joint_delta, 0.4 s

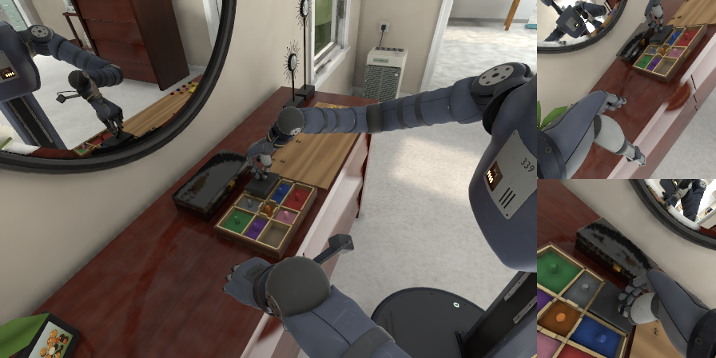R joints 54 32 -46 91 29 -89 53, 643 -215 869, -2 2 -100, 96 -29 -2, 6, tips 15 36 124, 24 57 125, 6 57 126, -10 43 56, -22 42 51. L joints 101 63 -101 109 -90 51 -173, 539 226 951, 0 0 -100, -77 64 0, 96, tips 15 12 123, 21 -106 124, 4 -106 125, -13 -107 122, -28 -104 102. Torso joints 629. Base. Camera 443 475 1461, 19 -73 -65, -98 -18 -9

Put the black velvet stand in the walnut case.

R488502499494495517499494t500508497i499495498m500495498r500500500l500500500 B500500500
